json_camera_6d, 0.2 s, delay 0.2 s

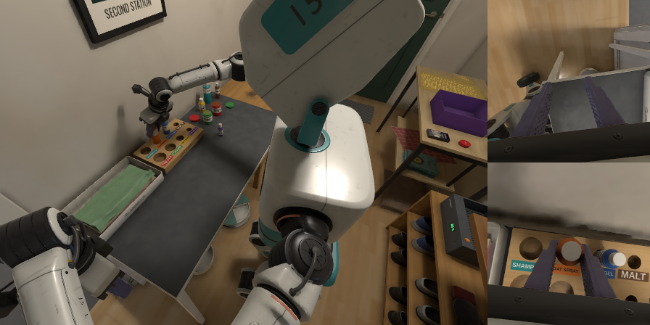R -386 -131 937, -42 44 79, 45 -66 60, 35. L -282 265 480, -5 65 76, -89 -37 26, 52. Base. Camera 728, 5 -66 -75
{"right": {"position": [-0.386, -0.131, 0.937], "rotation": [-0.787, -0.611, -0.083, 0.449, -0.661, 0.601], "gripper": 0.035}, "left": {"position": [-0.282, 0.265, 0.480], "rotation": [-0.452, 0.659, -0.601, -0.890, -0.372, 0.262], "gripper": 0.052}, "base": [0.000, 0.000, 0.000]}

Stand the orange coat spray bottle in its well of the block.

{"right": {"position": [-0.385, -0.131, 0.936], "rotation": [-0.787, -0.611, -0.084, 0.449, -0.661, 0.601], "gripper": 0.049}, "left": {"position": [-0.282, 0.265, 0.480], "rotation": [-0.452, 0.659, -0.601, -0.890, -0.372, 0.262], "gripper": 0.052}, "base": [0.000, 0.000, 0.000]}
